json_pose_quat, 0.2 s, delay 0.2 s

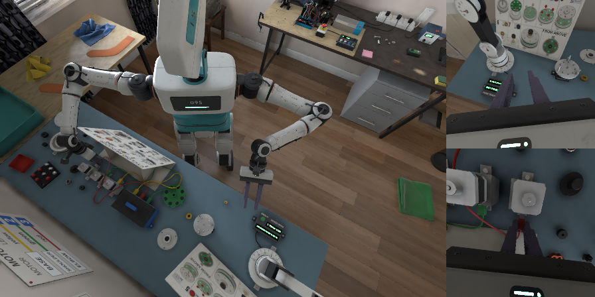R 233 -592 32, 0 0 -100, -54 -84 0, 15. L 535 218 226, 73 -13 -67, -18 -98 0, 36. Base. Camera 668 83 1100, -42 3 -91, 4 100 1
{"right": {"position": [0.233, -0.592, 0.032], "rotation": [0.001, 0.959, -0.282, -0.001], "gripper": 0.015}, "left": {"position": [0.535, 0.218, 0.226], "rotation": [0.036, 0.909, -0.080, 0.407], "gripper": 0.036}, "base": [0.000, 0.000, 0.000]}

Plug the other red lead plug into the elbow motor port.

{"right": {"position": [0.241, -0.597, 0.032], "rotation": [0.007, 0.960, -0.282, -0.002], "gripper": 0.000}}
